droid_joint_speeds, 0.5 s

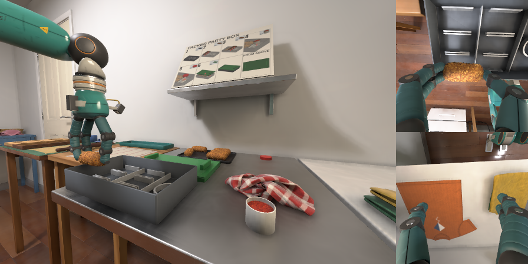R joints -57 104 106 96 -72 109 107, 379 -493 236, 0 0 -100, 0 100 0, 126, tips 0 -75 146, 12 74 147, -12 74 147. L joints 95 117 -68 130 -75 79 -54, 361 391 86, -1 1 -100, -2 -100 -1, 69, tips 0 47 145, 12 -39 146, -12 -40 146. Torso joints 373. Base. Head 24 4. Camera 177 37 162, 91 40 -7, 40 -92 0

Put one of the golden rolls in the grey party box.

[0.00, 0.00, 0.00, 0.00, 0.00, 0.00, 0.00, 0.00, 0.000, 0.000, 0.000, 0.000, 0.000, 0.000, 0.000, 0.000, 0.000, -0.14, -0.06, -0.10, 0.02, -0.17, -0.19, 0.05, 0.58, 0.000, 0.000, 0.000, 0.000, 0.000, 0.000, 0.000, 0.000, 0.000, 0.000, 0.000, 0.000, 0.000, 0.00, 0.00]
